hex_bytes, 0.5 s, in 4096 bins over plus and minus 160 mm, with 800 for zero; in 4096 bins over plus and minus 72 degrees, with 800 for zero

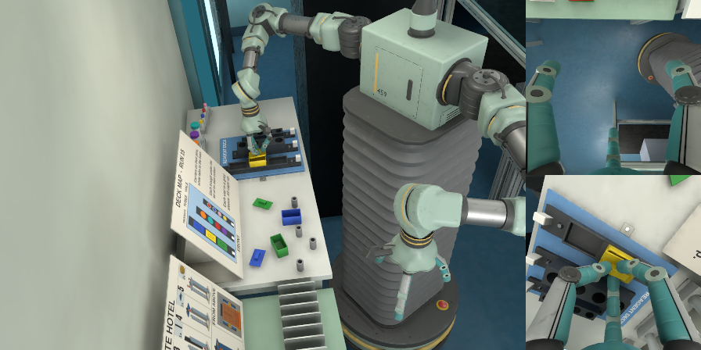R -126 1040 1272, 7 99 -10, -99 6 -8, 9, tips 0 -11 145, 11 7 146, -12 7 146. L 218 865 571, 0 100 0, -58 0 82, 142, tips 0 82 147, 71 -41 147, -71 -41 147. Base. Camera 1136, -7 67 74, 99 11 0

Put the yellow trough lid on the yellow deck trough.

80880D83A7CB809819FFF800800800800800800800800800800800800800800800000800800800800800800800800800800800800
